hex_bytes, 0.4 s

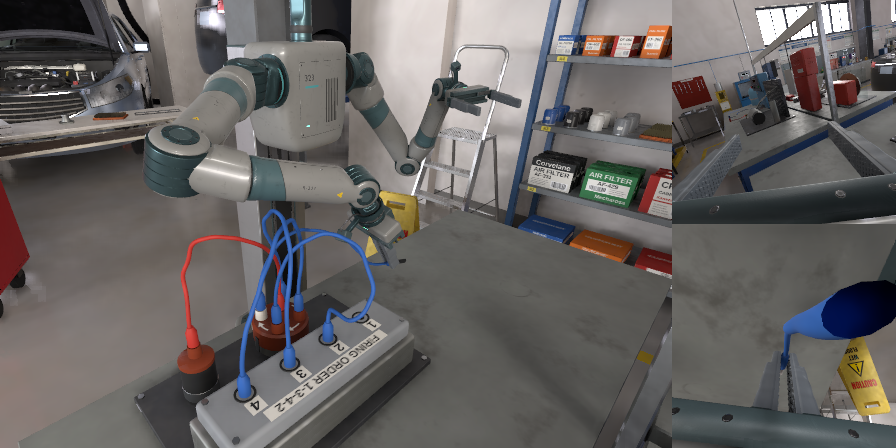R 137 507 843, 35 87 35, -61 -7 79, 10. L 460 194 1172, 35 7 -93, -93 10 -35, 128. Base. Camera 573, 0 44 90, 100 -1 0

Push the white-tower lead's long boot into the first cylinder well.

A255C538E8A9D5165DFF0800800800800800800000800800800
